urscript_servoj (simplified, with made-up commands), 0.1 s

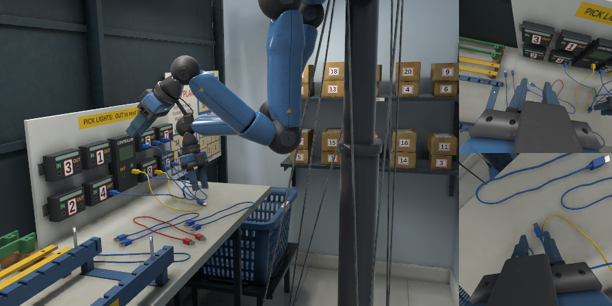R joints -17 14 75 12 -101 -135, 443 -56 71, -26 13 -96, 45 89 -1, 34. L joints 29 -7 139 20 -91 -21, 458 338 333, 70 0 -71, -1 -100 0, 34. Torso joints 826. Base. Camera -189 1410 495, 33 -93 -19, -94 -33 -3
right: servoj([-0.3026, 0.2489, 1.3034, 0.2030, -1.7678, -2.3516])
right: rq_move(163)
left: servoj([0.5092, -0.1218, 2.4272, 0.3546, -1.5921, -0.3733])
left: rq_move(163)
set_torso([0.826])
set_base([0.000, 0.000, 0.0000])

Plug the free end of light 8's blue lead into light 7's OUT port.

right: servoj([-0.3099, 0.2545, 1.2941, 0.2059, -1.7599, -2.3428])
left: servoj([0.5093, -0.1230, 2.4288, 0.3548, -1.5922, -0.3734])
set_base([0.000, 0.000, -0.0003])
